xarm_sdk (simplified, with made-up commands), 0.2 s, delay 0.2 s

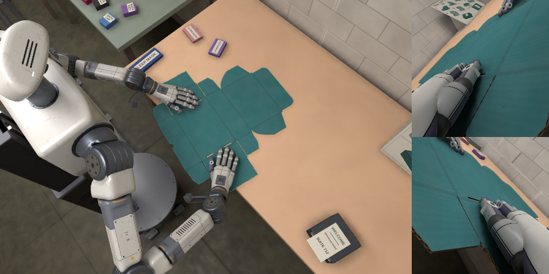R 334 -357 755, 28 20 -94, 74 58 34, 30, tips 55 104 74, 27 143 97, 4 153 102, -16 144 98, -40 123 85. L 395 -8 755, 18 -27 -94, -52 79 -33, 31, tips 56 -104 74, 27 -144 96, 4 -155 100, -17 -145 97, -40 -123 85. Camera 140 -618 1933, 20 33 -92, 75 -66 -7
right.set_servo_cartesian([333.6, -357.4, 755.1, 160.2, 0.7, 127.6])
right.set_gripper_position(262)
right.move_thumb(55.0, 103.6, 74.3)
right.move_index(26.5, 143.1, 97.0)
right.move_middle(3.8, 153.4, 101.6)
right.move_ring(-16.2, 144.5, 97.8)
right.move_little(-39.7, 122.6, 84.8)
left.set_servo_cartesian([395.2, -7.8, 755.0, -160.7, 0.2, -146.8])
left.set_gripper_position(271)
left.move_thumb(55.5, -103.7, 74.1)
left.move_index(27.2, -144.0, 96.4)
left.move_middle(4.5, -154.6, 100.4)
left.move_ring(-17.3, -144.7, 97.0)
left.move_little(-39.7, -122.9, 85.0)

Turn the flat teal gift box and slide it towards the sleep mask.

right.set_servo_cartesian([325.3, -323.2, 746.3, 163.2, -0.2, 138.6])
right.set_gripper_position(138)
right.move_thumb(55.3, 103.5, 74.7)
right.move_index(27.5, 141.6, 99.2)
right.move_middle(7.6, 140.6, 113.7)
right.move_ring(-16.5, 142.4, 100.8)
right.move_little(-39.7, 123.4, 85.0)
left.set_servo_cartesian([328.7, 34.8, 746.2, -162.9, -0.3, -136.9])
left.set_gripper_position(139)
left.move_thumb(55.3, -103.8, 74.2)
left.move_index(28.0, -139.7, 101.2)
left.move_middle(4.5, -145.2, 110.2)
left.move_ring(-17.4, -140.7, 102.0)
left.move_little(-40.0, -122.4, 85.3)
